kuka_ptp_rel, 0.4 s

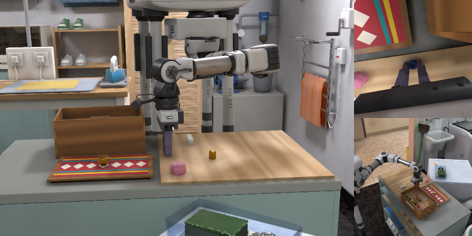R joints -20 98 91 98 82 88 19, 697 -254 23, -1 0 -100, -99 12 1, 20. Torso joints 560. Base. Camera 1835 -526 390, -94 25 -23, 26 97 -2

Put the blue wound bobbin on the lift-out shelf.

PTP_REL {A1 0.04, A2 3.44, A3 -3.68, A4 -1.37, A5 -3.89, A6 3.38, A7 0.69}
GRIP(0.4)
